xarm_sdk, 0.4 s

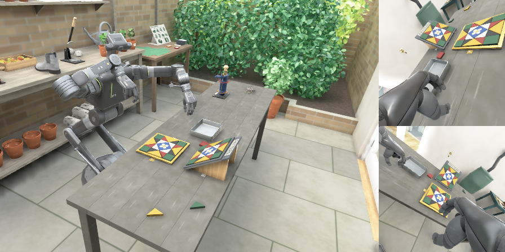R 360 -160 232, 0 0 -100, 100 0 0, 50, tips 15 14 124, 24 80 125, 6 79 125, -10 40 66, -22 39 59. L 565 162 86, 0 0 -100, -87 50 0, 33, tips 15 -23 124, 24 -71 125, 6 -71 125, -10 -40 66, -21 -39 59. Base. Camera 1301 -1179 823, -41 77 -48, 86 50 7
right.set_servo_cartesian([360.0, -159.9, 232.1, -179.8, -0.1, 89.9])
right.set_gripper_position(446)
right.move_thumb(14.9, 14.3, 123.9)
right.move_index(24.0, 79.7, 125.4)
right.move_middle(6.1, 79.5, 125.2)
right.move_ring(-9.7, 40.1, 65.8)
right.move_little(-21.5, 39.4, 59.1)
left.set_servo_cartesian([565.0, 161.6, 86.0, 179.9, -0.2, -119.7])
left.set_gripper_position(291)
left.move_thumb(15.2, -23.0, 124.2)
left.move_index(23.8, -70.7, 125.5)
left.move_middle(6.3, -71.1, 125.4)
left.move_ring(-9.7, -40.2, 65.9)
left.move_little(-21.5, -39.0, 59.1)
base.move(0.0, 0.0, 0.0)

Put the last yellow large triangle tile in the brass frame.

finish()
